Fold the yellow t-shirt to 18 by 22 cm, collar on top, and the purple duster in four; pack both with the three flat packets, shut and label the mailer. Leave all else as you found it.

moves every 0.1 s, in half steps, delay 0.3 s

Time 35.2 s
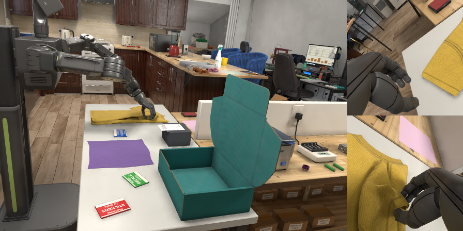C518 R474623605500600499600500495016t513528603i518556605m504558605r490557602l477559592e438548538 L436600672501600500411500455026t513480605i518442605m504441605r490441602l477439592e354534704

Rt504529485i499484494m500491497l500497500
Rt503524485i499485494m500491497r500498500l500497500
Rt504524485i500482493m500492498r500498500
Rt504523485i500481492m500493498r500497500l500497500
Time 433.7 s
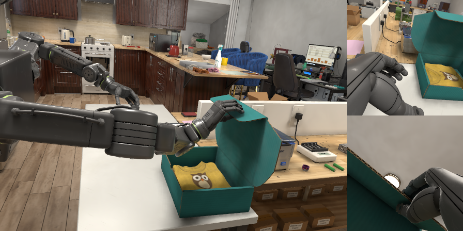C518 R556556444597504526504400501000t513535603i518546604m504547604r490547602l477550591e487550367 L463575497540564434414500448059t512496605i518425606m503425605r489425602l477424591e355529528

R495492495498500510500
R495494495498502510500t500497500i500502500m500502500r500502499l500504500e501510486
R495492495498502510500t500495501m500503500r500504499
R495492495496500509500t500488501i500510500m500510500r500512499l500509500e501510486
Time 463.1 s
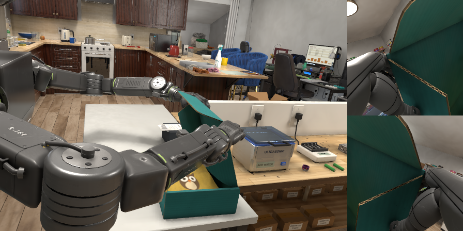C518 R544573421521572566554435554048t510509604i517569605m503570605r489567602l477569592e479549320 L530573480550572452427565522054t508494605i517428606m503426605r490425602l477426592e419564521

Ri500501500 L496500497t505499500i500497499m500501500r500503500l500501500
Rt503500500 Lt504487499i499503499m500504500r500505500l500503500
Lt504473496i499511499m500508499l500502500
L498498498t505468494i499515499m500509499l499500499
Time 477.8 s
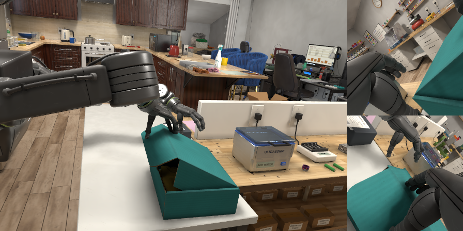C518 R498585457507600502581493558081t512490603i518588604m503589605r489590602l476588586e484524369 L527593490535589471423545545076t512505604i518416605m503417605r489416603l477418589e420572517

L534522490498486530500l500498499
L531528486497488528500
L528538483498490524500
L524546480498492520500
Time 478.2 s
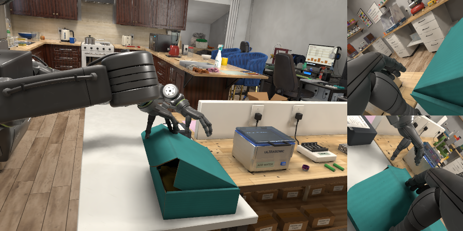C518 R498585457507600502581493558081t512490603i518588604m503589605r489590602l476588586e484524369 L534597489521594472413531538079t512507604i518415605m503415605r489414603l476416588e430568511

L520556481499492518500
Ri500499500 L514558482499494514500
L505556487500496510500
L494544489
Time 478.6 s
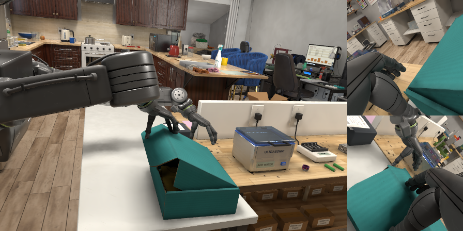C518 R498585457507600502581493558081t512490603i518588604m503589605r489590602l476588586e484524369 L539605486508595471407518532080t512507604i518415605m503414605r489414603l477414587e440566501

L487530492
Ri500501500 L485516493
Ri500502499
hold
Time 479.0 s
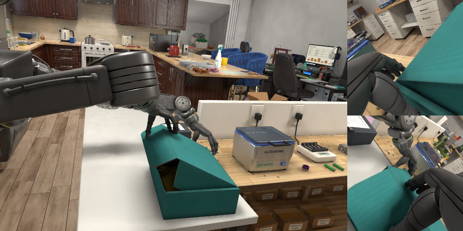C518 R498585457507600502581493558081t512490603i518587605m503589605r489590602l476588586e484524369 L539612485504595471406514530080t512507604i518415605m503414605r489414603l477414587e443567497

hold
Ri501502499
hold
Ri501503499
hold
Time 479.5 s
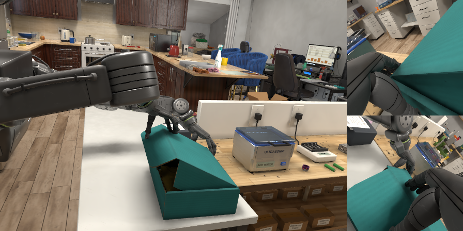C518 R498585457507600502581493558081t512490603i518588605m503589605r489590602l476588586e484524369 L538614484504596471406514530080t512507604i518414605m503414605r489414603l477414587e441569498

Ri500503499
Ri500503499 L497496495
hold
Ri499500500
hold
Ri500498501
hold
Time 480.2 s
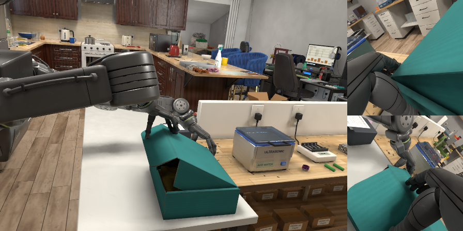C518 R498585457507600502581493558081t512490603i518590604m503589605r489590602l476588586e484524369 L538614484504596471406514530080t512507604i518414605m503414605r489414603l477414587e441569498

R498500498500500498500
R498502498501500494500
R498506498502500488500
R498508498503500484500i500498501
R498508498506500481500
R500510498506500481500
R502510498506500481500i499499500e498502510
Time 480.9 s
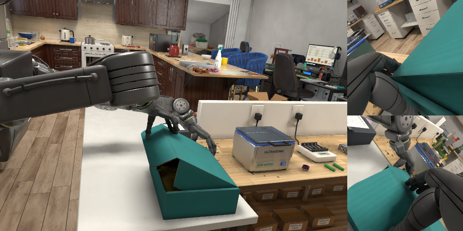C518 R498585457510599502581491558081t512490603i518589604m503589605r489590602l476588586e484524369 L538614484504596471406514530080t512507604i518414605m503414605r489414603l477414587e441569498

R504510499503500482500e498502512
R504510501503500482500
R504510499503498484500i500501500
R504510499505498485500t500502501
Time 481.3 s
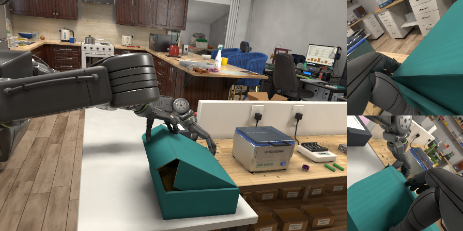C518 R498587457520598505580481557081t513489603i518588605m503589605r489590602l476588586e484525370 L538614484504596471406514530080t512507604i518414605m503414605r489414603l477414587e441569498

R506510499505500487500
R508510500505500487500
R510510502502500488500
R512510502502500490500t500503501
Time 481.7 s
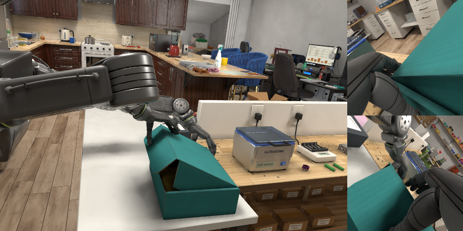C518 R500588457529595507577472557081t513489603i517589604m503589605r489590602l476588586e484525371 L538614484504596471406514530080t512507604i518414605m503414605r489414603l477414587e441569498

R512508502
R512508500503500494500t499504501
R512508500
R512508500
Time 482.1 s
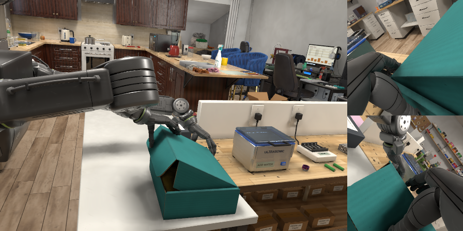C518 R501590458535593508575467557081t513488603i517589604m503589605r489590602l476588586e485527372 L538614484504596471406514530080t512507604i518414605m503414605r489414603l477414587e441569498

R512506500500500498500t499505501
R512506502 Li500501500
R512506502500500500500
R510504502t499506502 Li500502501
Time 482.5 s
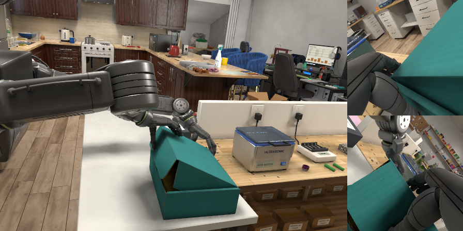C518 R503591458537593509575465556081t513488603i517589604m503589605r489590602l476588586e485529372 L538614484504596471406514530081t512507604i518414605m503414605r489414603l477414587e441569498

R508504501t499506501
R506502501500500502500
Rt499507501
Rt500507501 Li501504501
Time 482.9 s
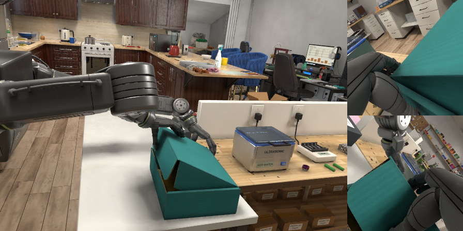C518 R506592459537593509575465556081t513488603i517589604m503589605r489590602l476588586e485530372 L538614484504596471406514530081t512507604i517413605m503414605r489414603l477414587e441569498

Rt500505501 Li501504501
Rt500503500 Li501504501
Rt500502500
R500500498 Li502503501
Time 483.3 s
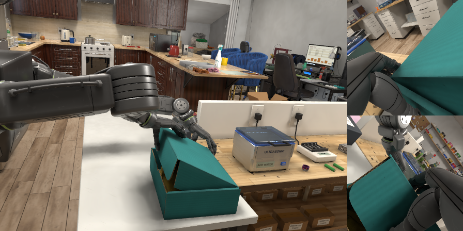C518 R506592459536593508575466556081t512492603i517589604m503589605r489590602l476588586e485530372 L538614484504596471406514530081t512507604i517413605m503414605r489414603l477414587e441569498

Ri501500500
hold
Rt500503501
hold
Rt501504501
Rt500504501
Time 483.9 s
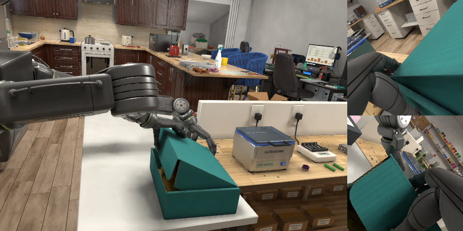C518 R506592459536593508575466556081t512491603i518589604m503589605r489590602l476588586e485530372 L538614484504596471406514530080t512507604i518414605m503414605r489414603l477414587e441569498

hold
R500498500
hold
hold
hold
Ri500501500
hold
hold
Li500504501
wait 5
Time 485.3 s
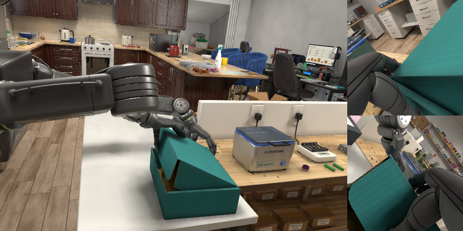C518 R506592459536593508575466556081t513490603i518589604m503589605r489590602l476588586e485530372 L538614484504596471405513530079t512507604i518417606m503414605r489414603l477414587e441569498

Li501504501
hold
hold
hold
Li501504501
hold
hold
hold
Li502504501
Li502505501
hold
hold
Li501504501
hold
hold
hold
Li500505501
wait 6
R500502500
R500504500502500498500
R500508500503500496500 Li501505501
R498512498503498493500
R496516497502498490500e501512506
R494518497502500488500e500514510
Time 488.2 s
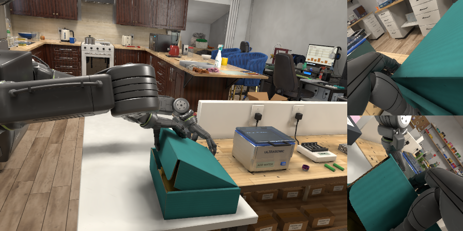C518 R507593459536593508575466556081t512490603i518589604m503589605r489590602l476588586e485530372 L538614484504596471406513530078t512507604i517418606m503414605r489414603l477414587e441569498

R494518497502500488500e500516510
R492518499505500487500e500518512 Li501504501
R494518497504500489500
R493516497504500489500
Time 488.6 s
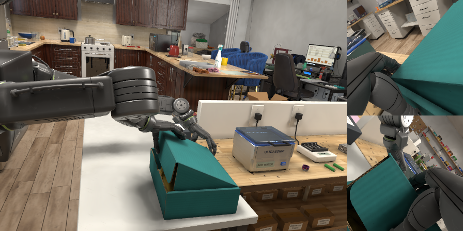C518 R506595459540591509573462556081t513491603i518589604m503589605r489590602l476588586e485532373 L538614484504596471406513530078t512507604i517419606m503414605r489414603l477414587e441569498

R494514497504500491500
R494512499502500490500
hold
R496504499501500496500i500499500
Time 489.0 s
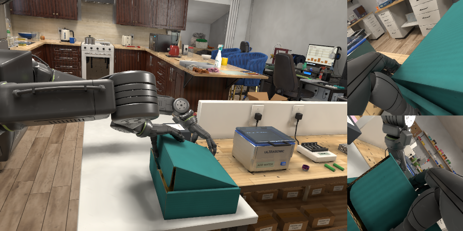C518 R505598458546588511571456555081t513491603i518589604m503589605r489590602l476588586e485534375 L538614484504596471406514530078t512507604i517419606m503414605r489414603l477414587e441569498

R498500498 Li501503501
hold
hold
Li501503501
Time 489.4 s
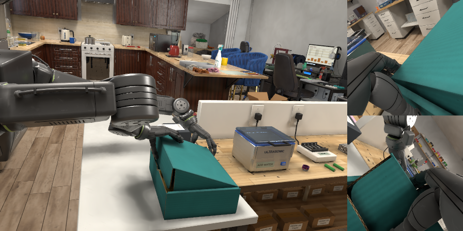C518 R505599458549587511569454555081t512491603i518589604m503589605r489590602l476588586e485535376 L538614484504596471406514530078t512507604i517419606m503414605r489414603l477414587e441569498

hold
Ri500499501 Li501502500
Rt501503501
Li501502500
Ri500498500 L496500497i501500500
Li501499500
hold
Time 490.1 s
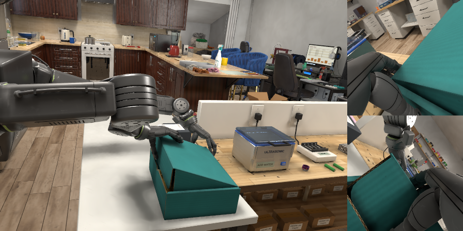C518 R505599458549587511569454555081t513490603i518589604m503589605r489590602l476588586e485536375 L538614484504596471406514530078t512507604i518419606m503414605r489414603l477414587e441569498

Ri500498501
Ri499497501
Ri499495501
Ri499494501
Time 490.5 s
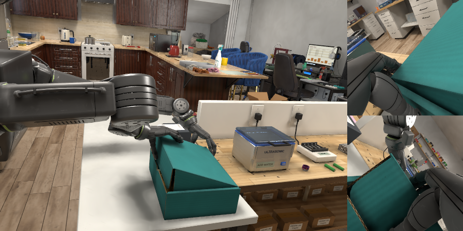C518 R505599458549587511569454555081t513490603i517587604m503589605r489590602l476588586e485535375 L538614484504596471406514530079t512507604i518417606m503414605r489414603l477414587e441569498

Ri500494502
Ri500493502
Ri500492502
Rt499504501i500492502 Li500501500
Ri501492502
Ri501491502
hold
Ri500490502
Li500501501
hold
Li499502501
hold
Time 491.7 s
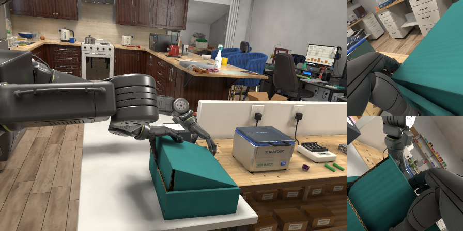C518 R505599458549586512569453555081t513489603i517584605m503589605r489590602l476588586e485536375 L538614484504596471406514530079t512507604i518417606m503414605r489414603l477414587e441569498

hold
Rt498505501
hold
Li501502500
Rt498505500
Li501501500
Rt498504500
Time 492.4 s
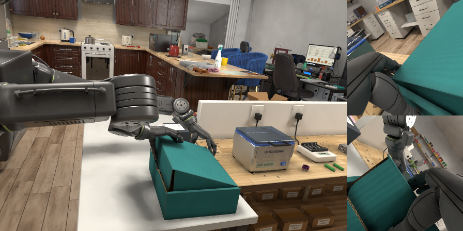C518 R505599458549586512569453555081t513490603i517584606m503589605r489590602l476588586e485536375 L538614484505596471406514530080t512507604i517416606m503414605r489414603l477414587e441569498

Li501499500
hold
Li501498499
hold
hold
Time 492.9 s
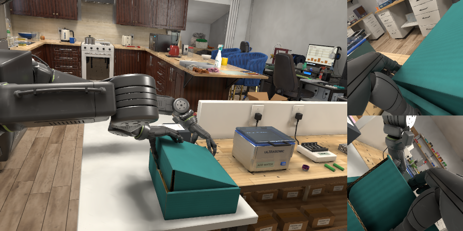C518 R505599458549586512569453555081t513491603i517583606m503589605r489590602l476588586e485536375 L538614484505596471406514530079t512507604i518417606m503414605r489414603l477414587e442569498

Li500499499
hold
Li500498499
Li500498499
Li500498498
Li501498498
Li501497498
R498502498500500502500 Li501496497
R494502497499500506500 Li501495497
R491502496498500512500
R491502496495500517500 Li500500501
R493500497494498521500 Li499503502
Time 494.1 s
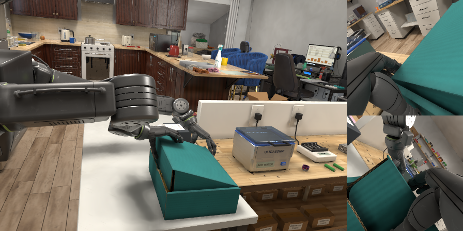C518 R505599458549587512570454555081t513491603i517583606m503589605r489590602l476588586e485536375 L538614484504596471406514530081t512507604i518414605m503414605r489414603l477414587e441569498

R493502497494498523500
R493504497493498525500e499486494
R493504497493500527500
R494504497495500528500t501498501
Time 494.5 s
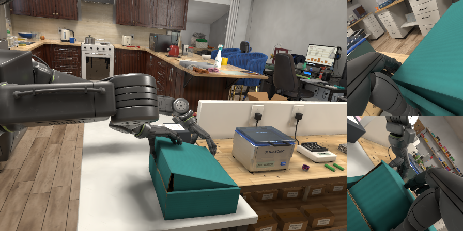C518 R503600458539592509574463556080t512493603i517582606m503589605r489590602l476588586e485535374 L538614484504596471406514530081t512507604i518414605m503414605r489414603l477414587e441569498

R494506497495500528500t501497501
R496508497495500528500t501497500i501496501
R496508497493500527500
R496508497493500525500t501499500i501497500
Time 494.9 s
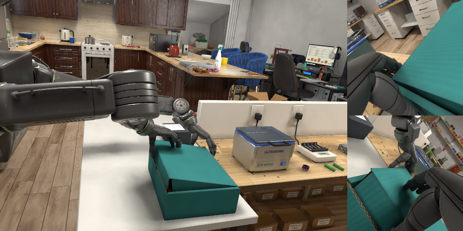C518 R502601458526596506578475557079t511492604i517580607m503589605r489590602l476588586e485533373 L538614484504596471406514530080t512507604i517414605m503414605r489414603l477414587e441569498

R496508499494500523500i500498500
R498508498494500521500i500499500
R500508498496500520500
R500508498496500520500i500499500
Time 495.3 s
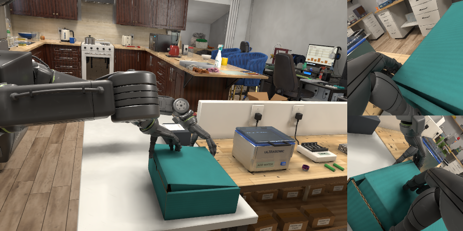C518 R501602457511599503581489558081t512490603i518579607m503589605r489590602l476588586e485533372 L538614484504596471406514530080t512507604i517414605m503414605r489414603l477414587e441569498

R500508498497500516500i500499500
R498508500498500512500i500499500e499500504
R498506498499500508500i500499500e499498504
R498504498i500501500m501500500e499498504
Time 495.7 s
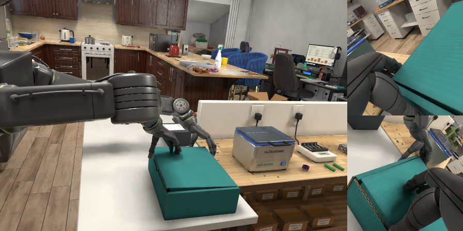C518 R501603457500600500582500558081t513490603i518580606m503589605r489590602l476588586e486534372 L538614484504596471406514530080t512507604i517414605m503414605r489414603l477414587e441569498

Ri500504499e500502502
Ri500508498
Ri500508498
hold
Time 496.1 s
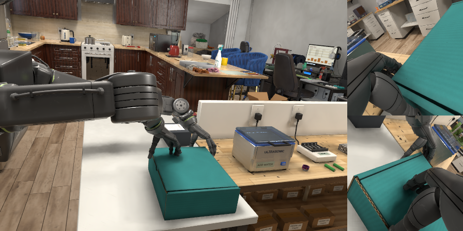C518 R501604457496600500581504558081t513490603i518581606m503590605r489590602l476588586e486533372 L538614484504596471406514530080t512507604i517414605m503414605r489414603l477414587e441569498

hold
R498492500 L502486502
R498478498 L503470507500498498500
R499460494500494498500 L500444510503496494500e494476521
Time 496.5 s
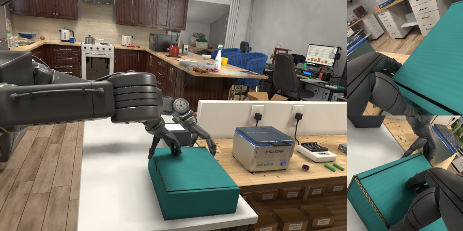C518 R501604457496600500582504558081t513490603i518588604m503589605r489590602l476588586e486534372 L538614484504596471406514530080t512507604i517414605m503414605r489414603l477414587e441569498

R498444487503490496500m500499500r500499500l500499500 L493426513504492491500t500499500i500501500m500501500r500501500l500501500e480474541
R500442480505486495500 L489422516505490487500
R503448472505486495500t500502501i500497501m500497500r500497500l500499501 L482430519503486484500t500497500i500502500m500503500l500501501
R511456465505486495500t500504501i500495501m500498500r500497500l500499501 L473446525506484481500t500492501i500504501r500502500l500501501
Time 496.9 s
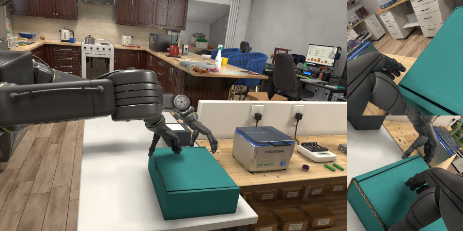C518 R501601457496600499581503559081t513490603i518589604m504589605r489590602l476588586e486532371 L539609486506596472405515529080t512507604i517414605m503414605r489414603l477414587e441567499

R518466459505484495500t500515504i500488503m500495501r500495500l500496502 L460460529506482479500t500498500i500503500r500501500l500503502
R525472452507484495500t500504500i500497500m500496500l500498501 L443468534507480475500t500494501i500504501m500502500r500504500
R530476447507484495500t500507502i500496501r500495500l500496502 L430472538505480474500t501484501i500509501m500506500r500505500l500503502
R533480441505484495500t500519501i500490500m500494500 L417476541505480474500t500499500i500501500m500501500r500503500
